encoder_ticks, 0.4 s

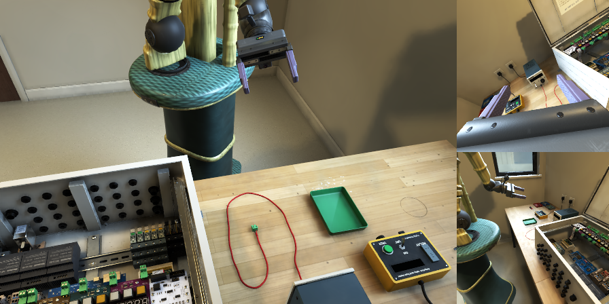R joints -75 11 20 144 -114 62 -10, 209 409 381, 74 59 -31, 53 -80 -27, 95. Torso joints 708. Camera 797 639 746, -64 -36 -68, -51 86 3
1195,2169,2278,3683,751,2755,1932,95,708

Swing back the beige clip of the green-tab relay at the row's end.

1313,2139,2216,3660,772,2562,1937,88,708
